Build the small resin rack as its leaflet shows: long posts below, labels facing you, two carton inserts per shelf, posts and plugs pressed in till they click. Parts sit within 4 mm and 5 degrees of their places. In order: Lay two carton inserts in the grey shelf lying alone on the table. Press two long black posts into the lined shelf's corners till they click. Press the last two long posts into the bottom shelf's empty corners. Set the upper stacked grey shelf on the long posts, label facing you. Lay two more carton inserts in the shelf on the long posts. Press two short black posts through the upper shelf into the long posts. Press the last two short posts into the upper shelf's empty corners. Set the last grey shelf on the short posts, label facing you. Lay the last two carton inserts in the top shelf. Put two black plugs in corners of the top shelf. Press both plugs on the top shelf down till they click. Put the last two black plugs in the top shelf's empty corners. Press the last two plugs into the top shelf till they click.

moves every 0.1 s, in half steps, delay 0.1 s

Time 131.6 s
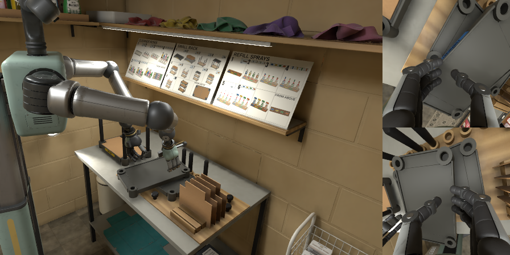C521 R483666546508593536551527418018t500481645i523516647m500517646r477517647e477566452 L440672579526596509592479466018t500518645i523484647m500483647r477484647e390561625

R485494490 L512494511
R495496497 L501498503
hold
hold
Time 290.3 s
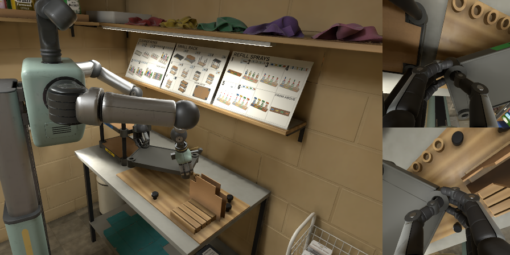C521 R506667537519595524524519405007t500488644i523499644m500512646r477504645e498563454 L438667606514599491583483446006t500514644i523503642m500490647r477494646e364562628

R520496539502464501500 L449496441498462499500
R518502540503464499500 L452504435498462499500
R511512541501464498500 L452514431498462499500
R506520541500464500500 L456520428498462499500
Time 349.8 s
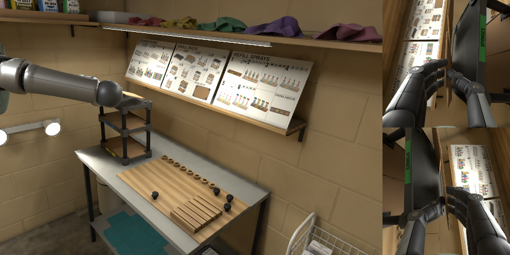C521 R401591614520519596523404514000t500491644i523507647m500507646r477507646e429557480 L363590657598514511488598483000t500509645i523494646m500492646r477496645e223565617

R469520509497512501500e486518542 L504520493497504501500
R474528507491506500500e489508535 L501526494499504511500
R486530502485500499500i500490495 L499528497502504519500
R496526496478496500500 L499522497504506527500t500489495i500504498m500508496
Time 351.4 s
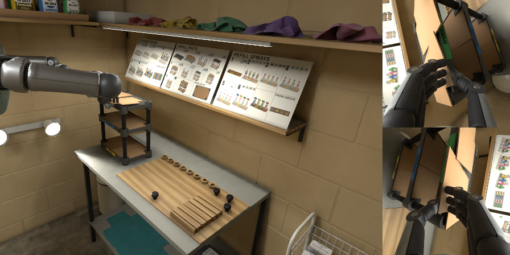C521 R395606614520557580520418553003t500487646i523506646m500507646r477508646e426553494 L362605655582557505443582492002t500513647i523493645m500493645r477494645e233558623

hold
Ri500501500m500501500r500501500 Lt500501500i500498501m500499500
Rt500500499i500501500m500501500r500501500 Lm500499500r500499500
Rt500498499i500504500m500503500r500503500 Lt500502499i500496500m500496500r500496500
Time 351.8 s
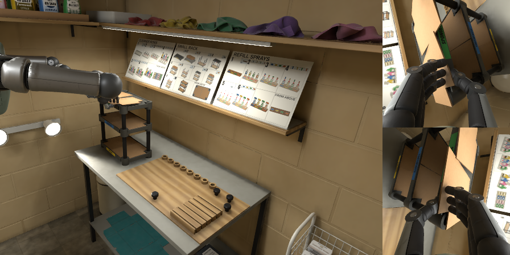C521 R395607614520558579520419554007t500484647i523507646m500508646r477510646e426553494 L362605655581558505442581492006t500515647i523492645m500492645r477493644e233558623

Rt500495498i500509500m500508500r500508500 Lt500507498i500492500m500491500r500491501
Rt500493498i500510500m500509500r500511500 Lt500508497i500491501m500488501r500486502
R499498497t500496499r500507500 Lt500505498m500492501r500490502
Rt500499500r500502501 Lt500501499m500497501r500496501
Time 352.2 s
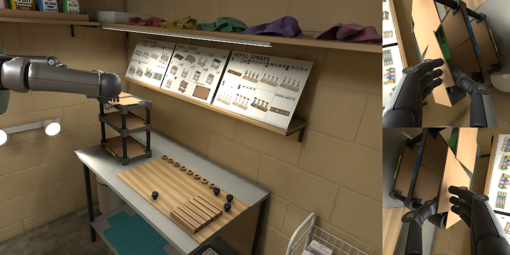C521 R395607615520558579520419555018t500480645i523515646m500515646r477518646e426553494 L362605655581559505442581492020t500521645i523485646m500483646r477483646e234558623

Ri500502500
R498498495 L498498495t500498500
R488502487t500501500r500499500 L490502488r500501500
R477504479 L481504479
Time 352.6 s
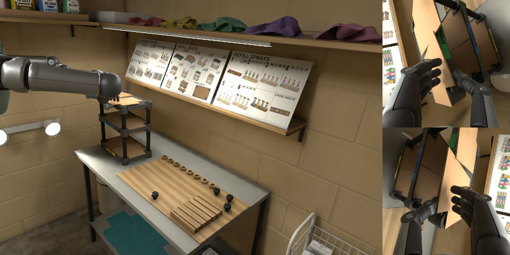C521 R395607614520558579520419555021t500479645i523518646m500518646r477518647e426553494 L362605654581559505442581492021t500521645i523482646m500482646r477481646e233557623

R471498483496498500500 L482498473501500503500
R468492493490498497500t500501500 L493490470501500507500
R470486510486496497500 L507484472501498512500
R478484525483496498500 L521484477502498514500
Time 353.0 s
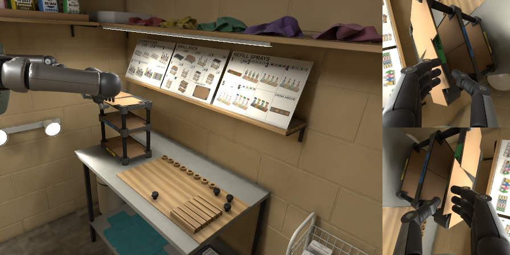C521 R388607612519562576519421559020t500480645i523518646m500518646r477518647e425553497 L359605649579562506439579492020t500520645i523482646m500482646r477482646e230557622

R493488528487498498500 L526488488501498512500
R507494521494500499500e486486527 L524494501501498507500
R514494516e493486514 L521494506
R517496511e497496505 L518496509
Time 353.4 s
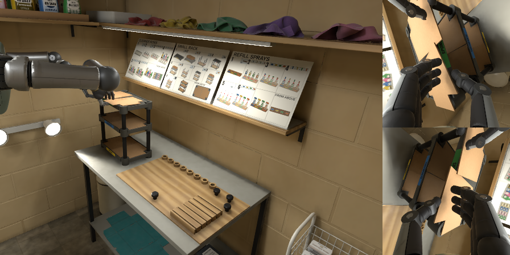C521 R388605619519567572517426565020t500480645i523518646m500518646r477518647e421549506 L364603648574567507434574492020t500520645i523482646m500482646r477482646e237555624

R519496512 L518496509
R519496512497498501500 L514496512501500503500
R516496504485498504500 L507496513499500515500
R512494495472500506500 L499494515497500528500
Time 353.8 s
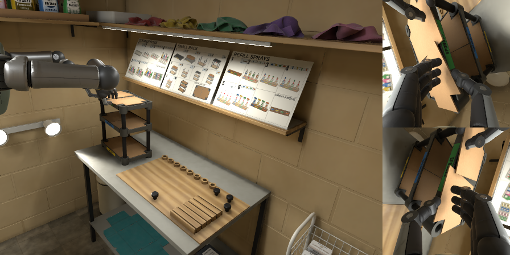C521 R392605621518569570517428567020t500480645i523518646m500518646r477518647e420548507 L367603651572569507432572492020t500520645i523482646m500482646r477482646e242555625

R512494495472502506500 L498492513497500528500
R511494496479500505500 L502492510498500521500
R510494498489500504500 L505494507e542480506
R513496502 L509496505500500504500e526484502
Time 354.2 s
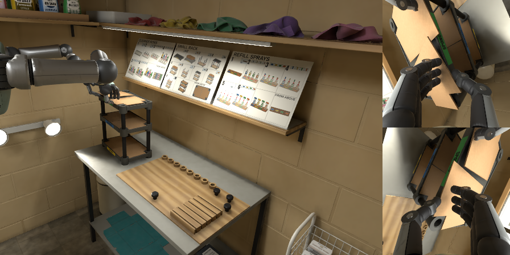C521 R394604621514581557520441579020t500480645i523518646m500518646r477518647e417543513 L367603654559580505420560490020t500520645i523482646m500482646r477482646e253550627

R512498504 L508496506e524496501
R509496505 L511496505e522500500
R501488503 L507490499
R489482499 L501480489
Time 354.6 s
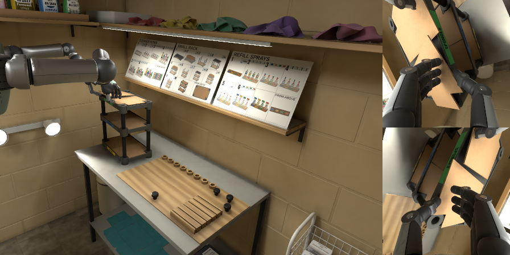C521 R396603622514581556520442579020t500480645i523518646m500518646r477518647e416542514 L369602655558581505420559490021t500521645i523482646m500482646r477482646e257548628

R485472499 L501472485t500498499
R487470503 L505468485
R495480502 L505478487t500499500
hold
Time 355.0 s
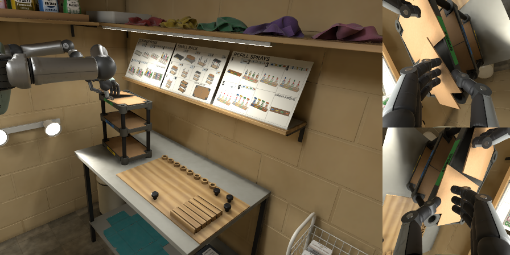C521 R394598623514581556520442579020t500480645i523518646m500518646r477518647e415540516 L370597653559581505420559490020t500520645i523482647m500482646r477482646e257546628

hold
R499498497
hold
hold
